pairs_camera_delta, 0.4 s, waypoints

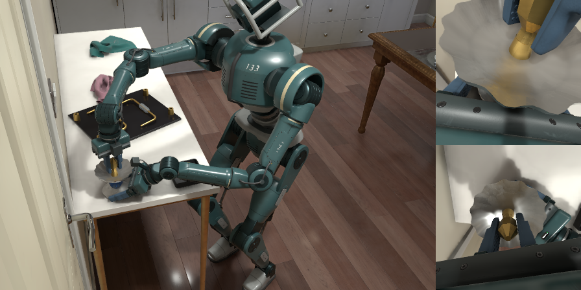R -340 72 1474, -5 79 61, 78 -35 52, 27. L -344 145 1530, -89 34 30, 4 -60 80, 94. Base. Camera 1066, 4 -80 -60

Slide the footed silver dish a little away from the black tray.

R: position x=-2 y=+2 z=-1 rotation rx=-0.2 ry=+1.9 rz=+1.3 grip=+23 | L: position x=+0 y=+4 z=+3 rotation rx=-0.2 ry=-0.2 rz=-1.0 grip=-10 | base forward=+0 left=+0 turn_left=+0.0
